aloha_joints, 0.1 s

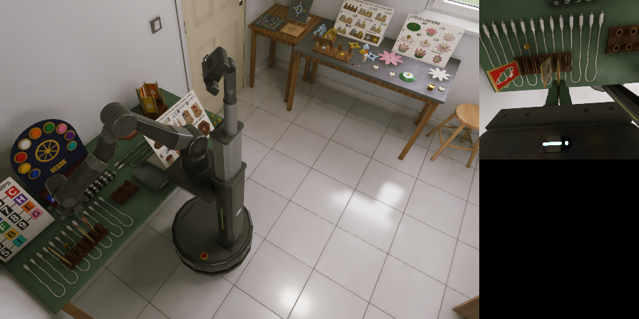R joints -75 48 70 0 61 76, 270 549 209, 0 0 -100, 0 -100 0, 3. Torso joints 506. Base. Camera -686 750 1469, 33 -53 -78, -84 -54 1
[-1.316, 0.844, 1.224, -0.001, 1.067, 1.320, 0.03, 0.506, 0.000, 0.000, 0.000]

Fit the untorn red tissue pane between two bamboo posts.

[-1.315, 0.769, 1.171, -0.001, 1.200, 1.319, 0.00, 0.506, 0.000, 0.000, 0.000]
